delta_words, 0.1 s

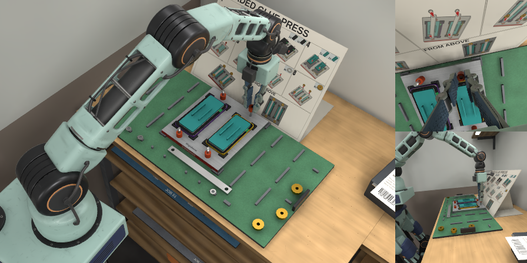R 167 1055 946, 0 100 0, 78 0 -62, 17. Base. Camera 1137, 1 78 62, 100 -1 0

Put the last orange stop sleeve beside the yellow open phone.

R down 6 tipaway 0 close 6 B500500500
